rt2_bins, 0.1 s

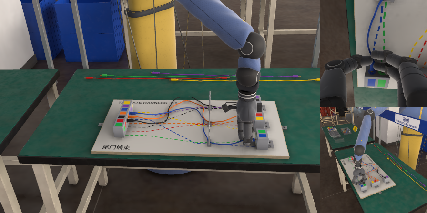R 969 -426 42, 2 2 -100, -71 70 -1, 0, tips 0 -14 160, 15 3 160, -15 10 161. Base. Camera 1667 -1316 882, -68 51 -52, 62 78 -6

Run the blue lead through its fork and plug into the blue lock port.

0 128 128 128 128 128 128 255 128 130 127 128 126 127 128 127 127 128 128 128
